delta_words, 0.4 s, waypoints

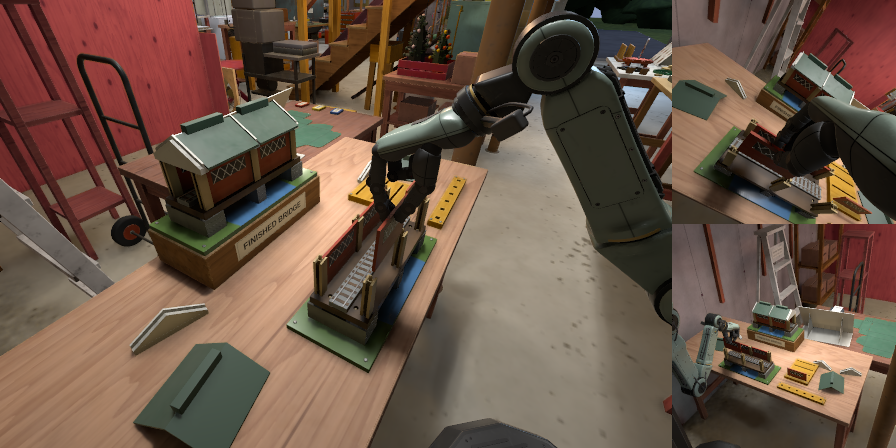R 95 269 407, -6 100 -3, -86 -4 50, 0, tips 20 45 148, 31 64 150, 8 65 149, -13 51 68. Base. Camera 508, 1 59 81, 100 -2 0

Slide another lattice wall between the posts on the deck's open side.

R right 1 down 11 away 1 tipnear 1 cw 1 tipleft 1 close 1t501511497i499495498m500495498r500500500 B500500500
